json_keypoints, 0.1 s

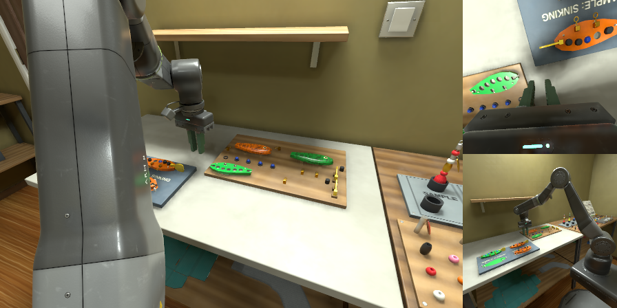R 587 218 68, 0 0 -100, 16 99 0, 20. Base. Camera 67 -121 421, 78 34 -53, 38 -93 -3
{"arm": {"points": [587.4, 218.3, 187.9, 583.8, 198.8, 67.9, 590.2, 238.0, 67.9]}, "base": [0.0, 0.0, 0.000]}

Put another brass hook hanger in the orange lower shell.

{"arm": {"points": [641.8, 188.6, 184.8, 637.6, 170.0, 64.7, 646.0, 208.8, 65.0]}, "base": [-0.1, -0.1, 0.000]}
